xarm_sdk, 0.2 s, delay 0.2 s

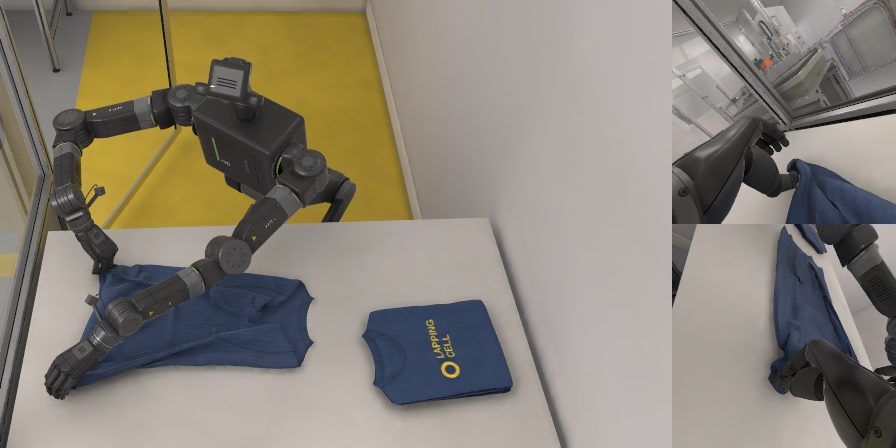R 524 -139 816, 15 -6 -99, -8 99 -7, 0, tips 13 51 123, 21 47 125, 2 47 125, -13 47 122, -28 48 109. L 851 64 853, 44 -10 -89, -87 19 -45, 40, tips 15 -19 124, 21 -75 126, 4 -75 125, -12 -75 122, -28 -77 109. Base. Camera 1249 968 2465, -57 -31 -76, -55 83 8
right.set_servo_cartesian([524.3, -139.0, 816.1, -176.0, 8.3, -174.9])
right.set_gripper_position(0)
right.move_thumb(12.7, 51.0, 122.8)
right.move_index(21.4, 47.2, 124.6)
right.move_middle(2.4, 46.6, 125.0)
right.move_ring(-13.0, 47.3, 121.8)
right.move_little(-28.0, 48.5, 109.5)
left.set_servo_cartesian([850.6, 63.7, 852.5, -153.3, -0.3, -102.3])
left.set_gripper_position(356)
left.move_thumb(15.0, -19.4, 124.5)
left.move_index(20.9, -74.7, 125.6)
left.move_middle(3.7, -74.5, 125.2)
left.move_ring(-12.4, -74.8, 121.7)
left.move_little(-27.6, -77.1, 109.4)
base.move(0.0, 0.0, 0.0)

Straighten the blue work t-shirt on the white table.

right.set_servo_cartesian([524.4, -139.8, 813.0, -175.9, 8.3, -174.9])
right.set_gripper_position(4)
right.move_thumb(19.0, 79.2, 106.6)
right.move_index(18.6, 29.0, 114.9)
right.move_middle(5.3, 37.2, 119.7)
right.move_ring(-13.0, 47.9, 121.7)
right.move_little(-27.9, 48.4, 109.5)
left.set_servo_cartesian([831.0, 66.7, 885.8, -154.3, -0.4, -103.7])
left.set_gripper_position(352)
left.move_thumb(15.0, -18.7, 124.8)
left.move_index(21.1, -74.3, 125.8)
left.move_middle(3.7, -74.9, 125.7)
left.move_ring(-12.9, -74.5, 122.0)
left.move_little(-27.7, -77.2, 109.4)
